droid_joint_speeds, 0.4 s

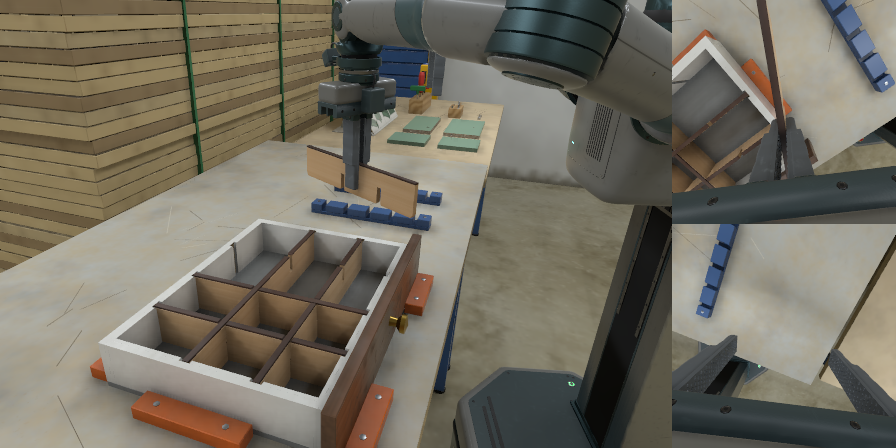R joints 132 63 -103 128 -60 98 -116, 411 -322 243, 0 0 -100, 0 -100 0, 128. L joints 111 40 -101 103 -73 89 17, 590 207 158, -1 0 -100, -70 -71 0, 8. Torso joints 660. Base. Camera 562 974 426, 7 -91 -42, -100 -9 1

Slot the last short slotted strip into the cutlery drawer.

[0.00, 0.00, 0.00, 0.00, 0.00, 0.00, 0.00, 0.00, -0.04, 0.14, -0.13, -0.46, -0.06, 0.01, 0.26, 1.00, 0.001, 0.000, 0.000, 0.000]
